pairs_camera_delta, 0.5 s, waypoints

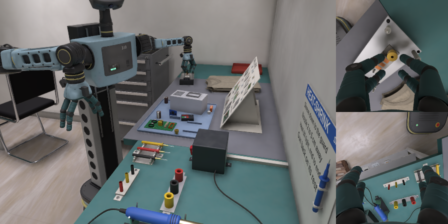R -295 21 882, 2 91 42, 60 -35 72, 112, tips 19 -66 131, 19 66 131, -19 66 131, -19 -66 131. L 160 -313 1935, 10 94 32, 82 -26 51, 27, tips 18 22 131, 19 -22 131, -19 -21 131, -19 21 131. Base. Camera 602, -2 -91 -42

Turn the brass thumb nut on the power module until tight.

R: position x=+0 y=+0 z=+0 rotation rx=+0.1 ry=+0.0 rz=+0.0 | L: position x=+5 y=-1 z=+7 rotation rx=-0.7 ry=-24.6 rz=-11.3 grip=-25 thumb thumb_x=+0 thumb_y=-7 thumb_z=-1 index index_x=+0 index_y=+10 index_z=-2 middle middle_x=+0 middle_y=+9 middle_z=-2 ring ring_x=+0 ring_y=-9 ring_z=-2 | base forward=+0 left=+0 turn_left=+0.0
